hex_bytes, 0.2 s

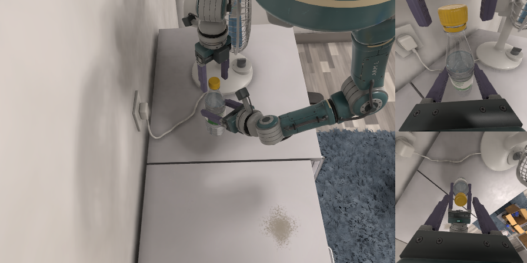R 3 724 674, 0 100 0, 79 0 61, 58. L -1 836 677, -58 44 69, 77 0 64, 56. Camera 1813, -5 82 58, 100 6 0

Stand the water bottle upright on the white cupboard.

8008008008008008004568007FE8007D67FC810601
